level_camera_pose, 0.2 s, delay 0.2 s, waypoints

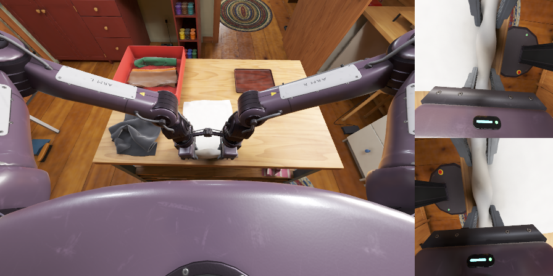R 55 583 233, -21 98 -2, 0 2 100, 29. L -51 583 233, 21 98 -2, 0 -2 -100, 28. Base. Head 0 63. Camera 604, 0 89 46, 100 0 0
R514646308479598498500502600029 L487646308521598498500498400028 B500500500 E500500

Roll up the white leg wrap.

R514646308479598499500501600023 L488646308521598498501498400023
